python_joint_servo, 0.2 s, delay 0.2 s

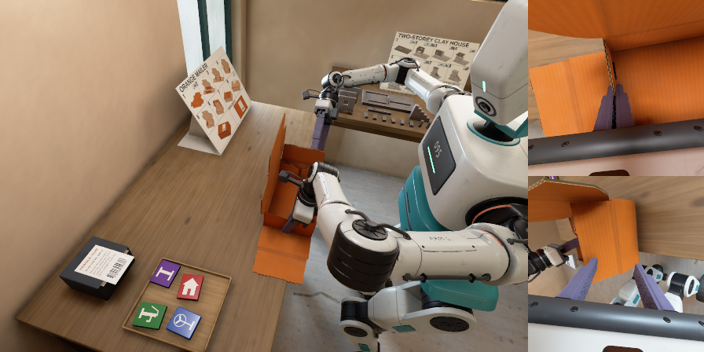R joints 75 72 -80 107 -52 63 -143, 418 -188 919, 0 75 -67, -26 -64 -72, 68. L joints 102 26 -116 110 -101 66 -93, 454 93 817, 24 0 -97, 1 -100 0, 3. Torso joints 308. Base. Camera 433 607 1547, 15 -69 -71, -96 -26 6
right.servo_j([1.311, 1.265, -1.395, 1.862, -0.901, 1.107, -2.497])
right.gripper.move(0.068)
left.servo_j([1.783, 0.460, -2.026, 1.928, -1.767, 1.150, -1.620])
left.gripper.move(0.003)
torso.move(0.308)
base.move(0.000, 0.000, 0.000)

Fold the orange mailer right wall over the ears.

right.servo_j([1.447, 1.059, -1.491, 1.964, -1.223, 1.090, -2.233])
right.gripper.move(0.070)
left.servo_j([1.767, 0.454, -2.043, 1.931, -1.799, 1.137, -1.602])
left.gripper.move(0.000)
torso.move(0.306)
